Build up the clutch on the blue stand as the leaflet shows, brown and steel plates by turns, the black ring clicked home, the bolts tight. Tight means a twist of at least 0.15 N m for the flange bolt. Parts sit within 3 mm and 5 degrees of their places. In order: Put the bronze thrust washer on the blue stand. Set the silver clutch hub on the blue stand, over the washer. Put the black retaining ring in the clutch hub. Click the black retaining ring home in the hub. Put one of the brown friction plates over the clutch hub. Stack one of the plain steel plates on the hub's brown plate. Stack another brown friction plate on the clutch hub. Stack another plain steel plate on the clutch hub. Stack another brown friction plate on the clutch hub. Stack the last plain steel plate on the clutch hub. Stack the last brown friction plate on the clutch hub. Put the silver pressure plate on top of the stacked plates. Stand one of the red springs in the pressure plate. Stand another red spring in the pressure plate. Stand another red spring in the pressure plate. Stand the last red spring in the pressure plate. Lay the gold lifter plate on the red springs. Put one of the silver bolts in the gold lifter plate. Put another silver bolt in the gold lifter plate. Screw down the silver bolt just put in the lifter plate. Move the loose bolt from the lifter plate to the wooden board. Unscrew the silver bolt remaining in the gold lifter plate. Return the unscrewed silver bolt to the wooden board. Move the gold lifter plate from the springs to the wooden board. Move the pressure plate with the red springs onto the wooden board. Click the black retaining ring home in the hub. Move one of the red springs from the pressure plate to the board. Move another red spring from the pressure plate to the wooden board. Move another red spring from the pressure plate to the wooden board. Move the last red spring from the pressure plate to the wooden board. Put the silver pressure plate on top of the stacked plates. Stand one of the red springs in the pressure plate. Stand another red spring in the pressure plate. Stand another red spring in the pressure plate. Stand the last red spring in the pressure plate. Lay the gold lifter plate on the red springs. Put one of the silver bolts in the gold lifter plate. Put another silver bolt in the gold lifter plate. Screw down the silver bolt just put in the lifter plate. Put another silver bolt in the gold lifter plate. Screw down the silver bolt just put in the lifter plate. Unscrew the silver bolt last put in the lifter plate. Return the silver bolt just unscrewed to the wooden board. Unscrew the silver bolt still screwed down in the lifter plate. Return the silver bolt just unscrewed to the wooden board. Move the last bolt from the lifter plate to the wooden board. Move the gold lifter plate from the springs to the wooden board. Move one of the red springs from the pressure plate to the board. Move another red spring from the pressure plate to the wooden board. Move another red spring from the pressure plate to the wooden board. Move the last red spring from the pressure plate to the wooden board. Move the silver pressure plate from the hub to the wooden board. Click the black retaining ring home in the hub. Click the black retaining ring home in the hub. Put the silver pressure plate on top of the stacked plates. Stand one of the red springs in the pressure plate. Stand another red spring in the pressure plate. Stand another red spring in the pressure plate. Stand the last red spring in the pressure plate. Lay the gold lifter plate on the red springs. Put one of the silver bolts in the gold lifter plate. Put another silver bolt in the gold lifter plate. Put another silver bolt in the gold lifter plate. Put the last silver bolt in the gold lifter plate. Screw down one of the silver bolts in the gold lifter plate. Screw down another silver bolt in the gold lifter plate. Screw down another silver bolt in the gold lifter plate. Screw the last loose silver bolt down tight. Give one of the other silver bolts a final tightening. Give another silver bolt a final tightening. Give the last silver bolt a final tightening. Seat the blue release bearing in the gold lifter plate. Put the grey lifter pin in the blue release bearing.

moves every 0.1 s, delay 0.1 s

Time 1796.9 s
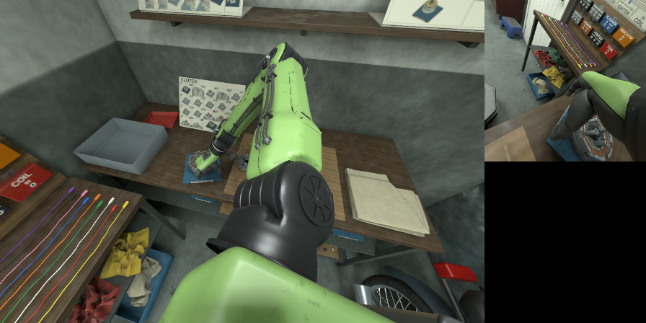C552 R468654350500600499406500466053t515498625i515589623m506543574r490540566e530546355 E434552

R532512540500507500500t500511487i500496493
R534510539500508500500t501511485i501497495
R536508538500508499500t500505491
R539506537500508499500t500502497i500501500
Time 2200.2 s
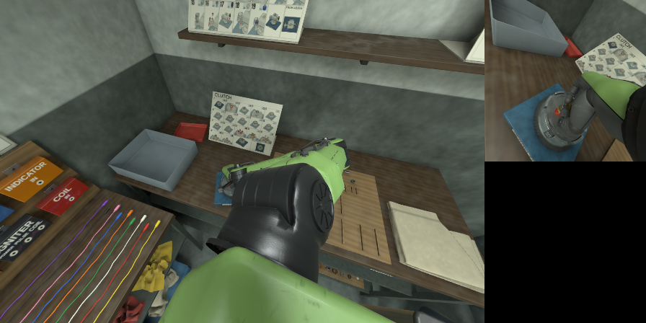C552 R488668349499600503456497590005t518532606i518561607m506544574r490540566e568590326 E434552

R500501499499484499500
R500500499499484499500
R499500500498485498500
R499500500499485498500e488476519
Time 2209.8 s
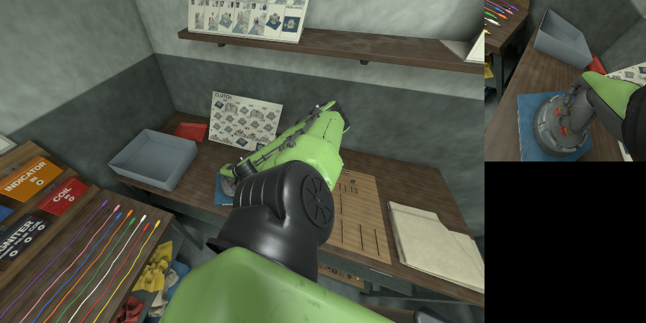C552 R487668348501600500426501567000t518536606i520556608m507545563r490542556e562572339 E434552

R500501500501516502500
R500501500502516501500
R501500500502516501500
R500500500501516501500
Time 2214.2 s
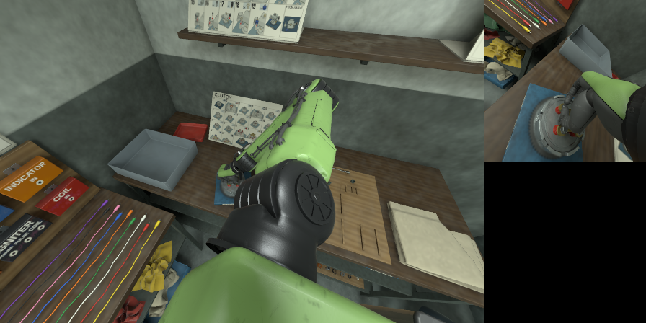C552 R487669348510599504405508531000t518535607i519557608m507544574r490540566e552562347 E434552

Rt500501498i500497498
Rt501504497i501496497m500500497r500501498
Rt501506497i501495497r500500497
R501500499500501500500i501494497m500500497
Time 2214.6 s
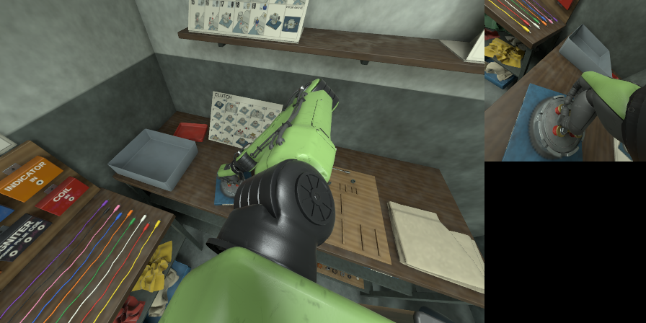C552 R487669348510599504405508531000t518535606i519556608m507544572r490540565e552562347 E434552

R501500499499507502500t500506498m500500497r500500497
R501500500499514503500t500507497i501493496m500500497r500500497
R501500500499517504500i501492496m500500497
R501500500499518504500m500500497r500501497
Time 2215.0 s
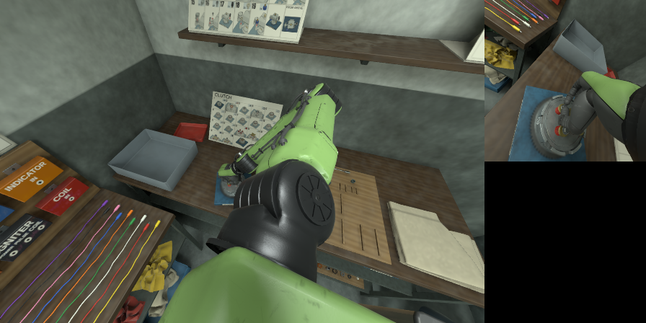C552 R488669348507600501410506544000t518535606i519556608m507544568r490540561e555564346 E434552

R501500500500518504500m500500497
R500500500500517504500
R501500499500517504500i502492495m500500497r500501498
R501500499501517503500
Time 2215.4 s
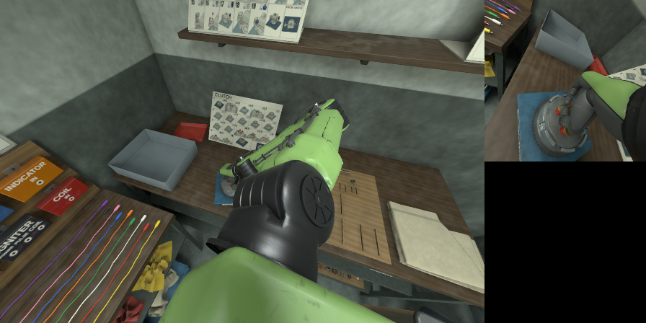C552 R488668348501600500425501566000t518535606i518556608m507544565r490541558e561571340 E434552

R500500500502517503500
R500500500501517502500m500501499r500501499
R500500499501517501500
R500500500501517500500
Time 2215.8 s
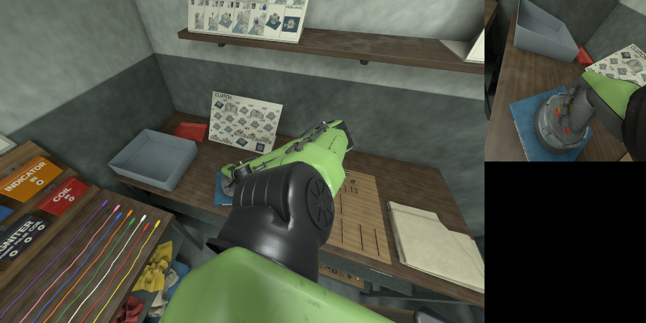C552 R488668349498600501444498583000t518535606i519556608m507545563r490543556e567582332 E434552

R500500500501517500500
R500499500500518500500
R500499500500518500500
R500499500500516499500t500505498i500494496
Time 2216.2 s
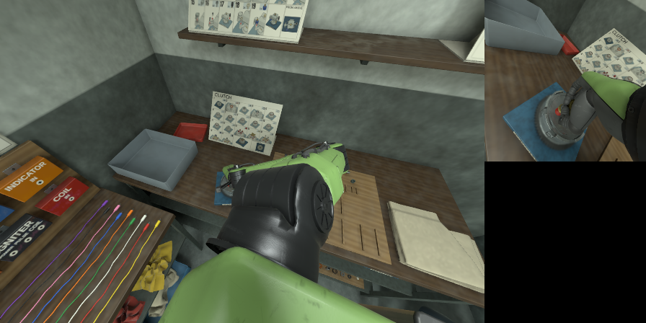C552 R488668348498600502468497595000t518536606i519556608m507545563r490543556e568594323 E434552

R500499500500509499500t500502499i500498499
R500500500500503500500t500499500i500501500
Rt500498500i500502500
Rt500496500i500504500
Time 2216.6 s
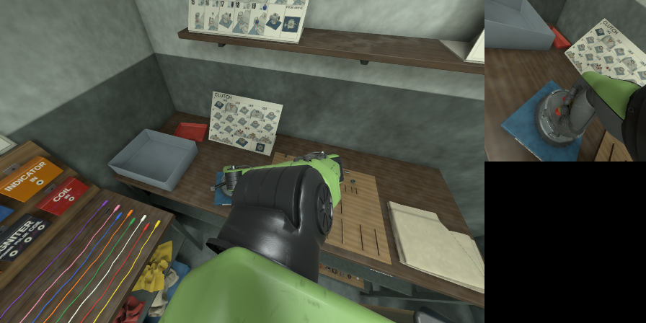C552 R488668348499600502480498598000t518535606i519556608m507545563r490543556e566601319 E434552

Rt500497500
Rt500499500i500504500m500499505r500498504
Rm500499506r500498506
Ri499501500m500500506r500498507
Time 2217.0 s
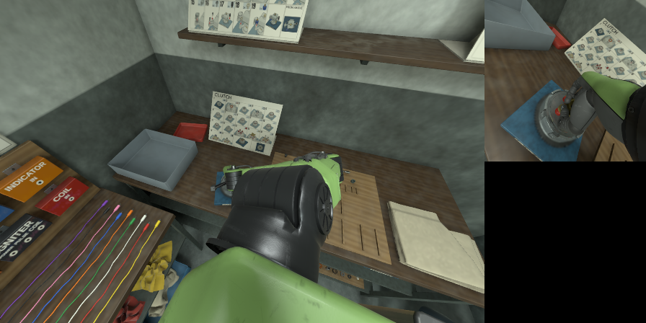C552 R488668348499600502479498598005t518532606i519561608m507544565r490542558e566601319 E434552

Rm499500506r500499506
Rm499500505
Rm500499504
Rm500500502r500500501
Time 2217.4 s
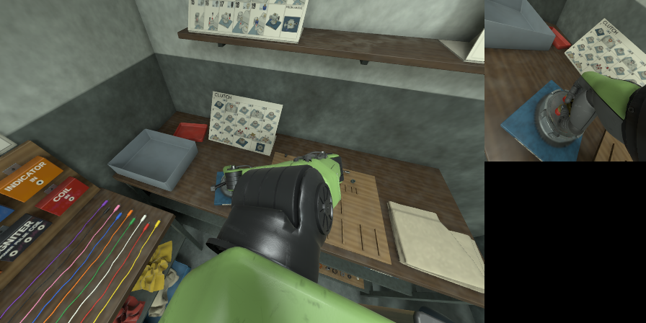C552 R488668348499600502479498598005t518533606i518561608m506544572r490540565e566601319 E434552

R500499500500499500500
R500500500500493500500m500500501
R499500500501486500500
R499500500501483500500
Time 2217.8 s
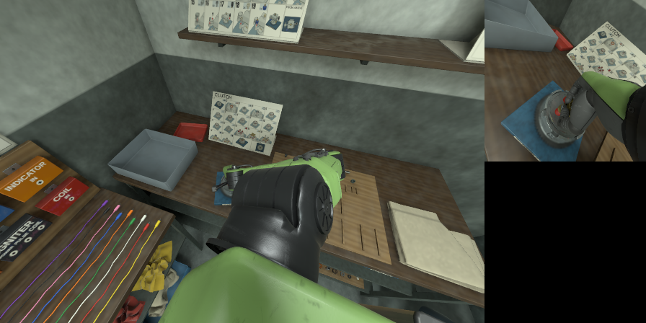C552 R488668348499600503472497596005t518533606i518561608m506543574r490540566e567599320 E434552

R499500499500483500500
R500501499499483500500
R499501499499482500500
R499500500499482500500
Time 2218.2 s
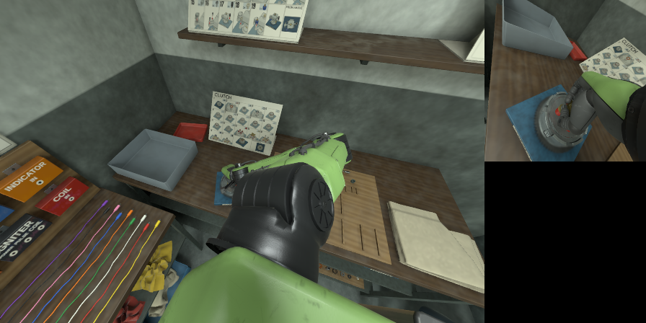C552 R488669348499600502448497586004t518533606i518561608m506543574r490540566e568589327 E434552

R500500500498483499500
R500500499498483498500
R499500499499483497500
R499499500500483497500
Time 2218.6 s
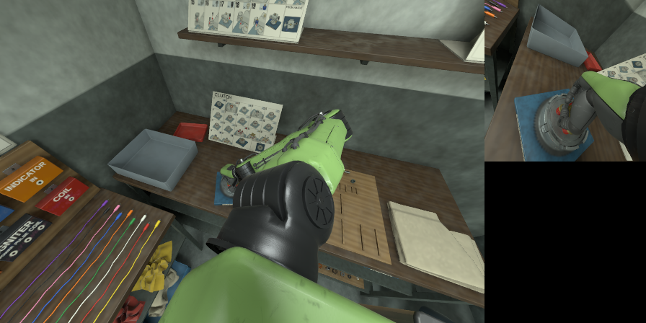C552 R487669348500600500428500569004t518533606i518561608m506543574r490540566e565576336 E434552

R499499500500483496500
R500500500500483496500
R499500500500483496500
R499500499501483496500
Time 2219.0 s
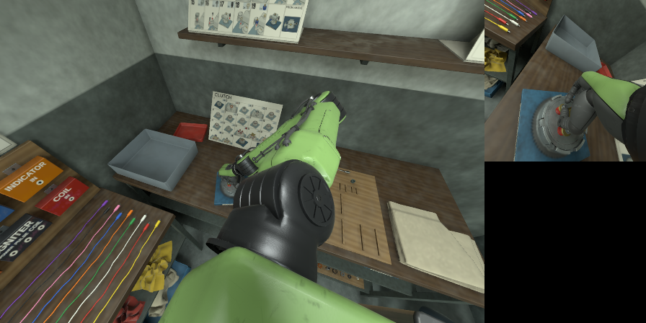C552 R488669348506600501413505548004t518533606i518561608m506543574r490540566e558567343 E434552

R499500499501484496500
R500499500500490498500
R500500500
hold
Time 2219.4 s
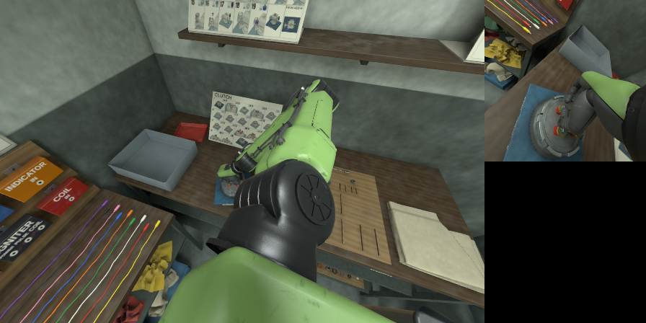C552 R487669348510599503405508531004t518533606i518561608m506543574r490540566e553562347 E434552

Rt500504501i501495500
hold
Rt500504500i501494499
Rt500499500i500494500
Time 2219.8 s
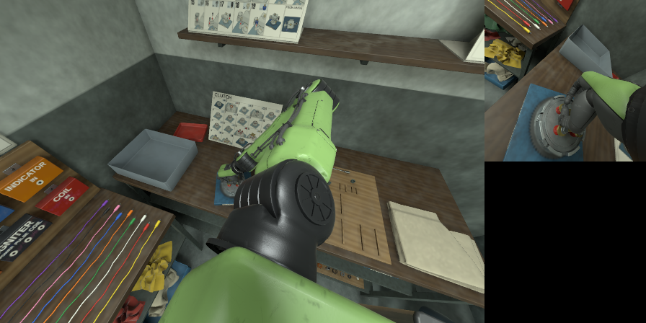C552 R487669348509600503405508531000t518536607i519557608m506543574r490540566e552562347 E434552

Rt500499499i500498499
Rt501502497i501496497m500500498r500500499
Rt501504497i501496496m500500497r500500497
Rt500506498i501494497m500500497
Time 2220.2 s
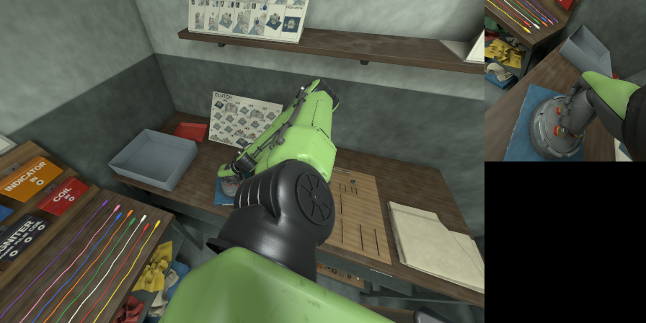C552 R487669348510599503405508531000t518535606i519556608m506543573r490540565e553562347 E434552

R500499500500501500500t500506498i501493497m500500497r500500497
R500499500500506501500t500507498m500500497r500500497
R501500500500512503500t501507497i502492496m500500497
R501500500499516504500t501508496i502491495m500500497r500500497
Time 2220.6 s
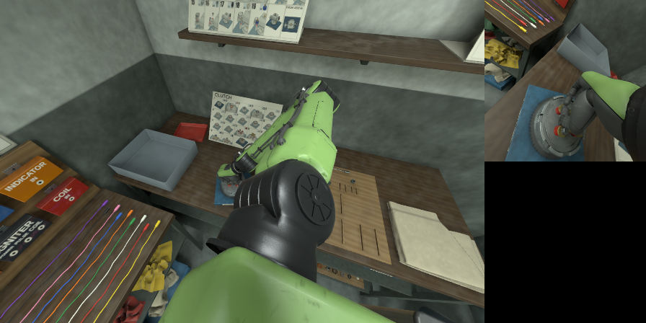C552 R487669348509600502407507537000t518535606i519556609m507544569r490540561e553562347 E434552

R501500500499516504500m500500497r500501497
R501500500499516504500
R501500500500516503500m500500497r500501498
R501500499501516503500
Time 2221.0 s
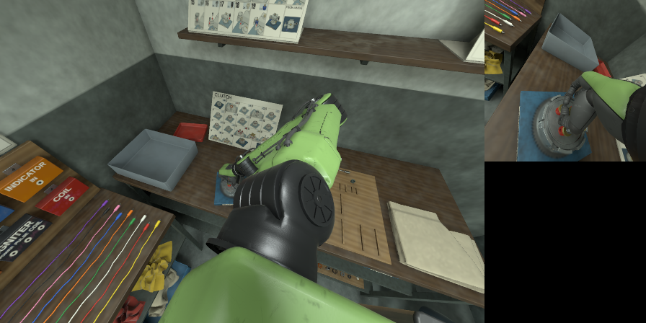C552 R487669348503600500419503558000t518535606i520556609m507544566r490541558e559569342 E434552

R500500499501516503500m500501498r500501498
R501500500501516503500
R500500500501515502500
R500500500501515501500
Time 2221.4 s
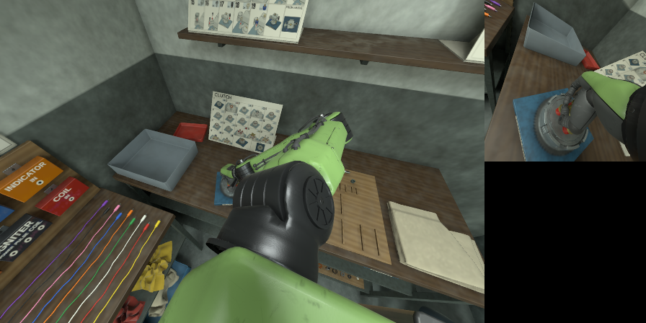C552 R488668348499600501435499576000t518536606i520556609m507544564r490542556e565578335 E434552

R500500500501516501500
R500500500501516501500
R500500500501516500500
R501500500500516500500
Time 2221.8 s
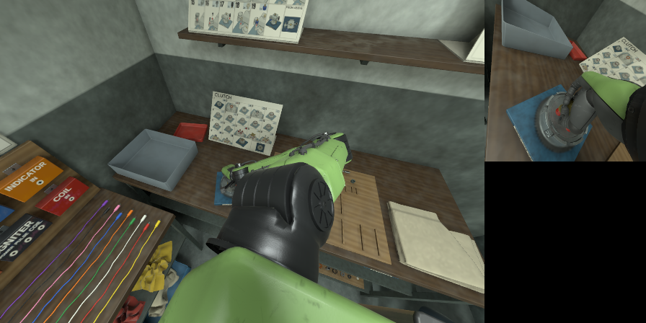C552 R488669348498600502455497589000t518536606i520556609m507544564r490542556e568588327 E434552

R501500500500515500500t500505498i500493495m500500499r500501500
R500500500500509499500t500502499i500497498m500500499
Rt500499500i500501500m500500501r500499500
R501499500t500497500i500502500m500500501r500499500
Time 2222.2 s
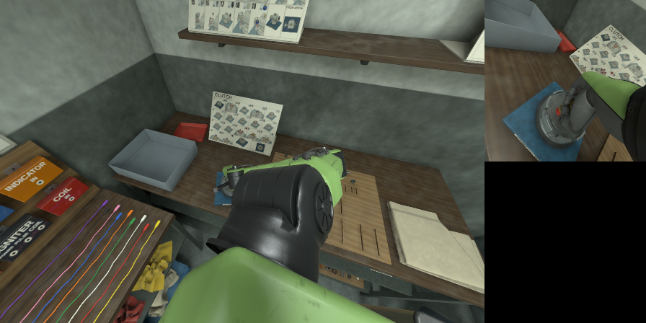C552 R488669348500600502471497596000t518536606i520556609m507544563r490543556e567598321 E434552

Rt500495502i500504500
Rt500497500
Rt500499500i500504500m500499502r500499502
Ri499502499m500499506r500499505
